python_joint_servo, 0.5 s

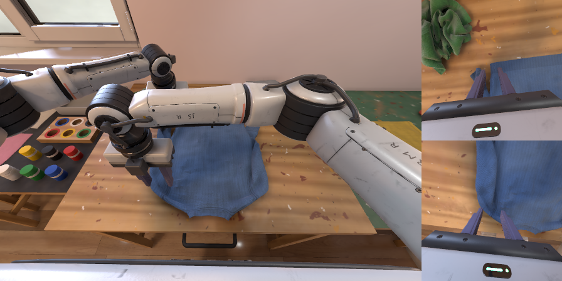R joints 86 -14 -90 82 -93 91 96, 332 152 891, 0 -1 -100, 1 -100 1, 52. L joints 87 26 -91 74 74 -75 -129, 630 148 884, 31 0 -95, 1 -100 0, 35. Torso joints 340. Base. Camera 146 1 1303, 64 1 -77, 1 -100 0
right.servo_j([1.509, -0.243, -1.563, 1.435, -1.629, 1.590, 1.668])
right.gripper.move(0.052)
left.servo_j([1.519, 0.447, -1.595, 1.290, 1.296, -1.314, -2.252])
left.gripper.move(0.035)
torso.move(0.340)
base.move(0.000, 0.000, 0.000)

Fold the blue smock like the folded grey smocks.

right.servo_j([1.463, -0.311, -1.611, 1.287, -1.665, 1.541, 1.591])
right.gripper.move(0.051)
left.servo_j([1.453, 0.394, -1.612, 1.215, 1.252, -1.248, -2.253])
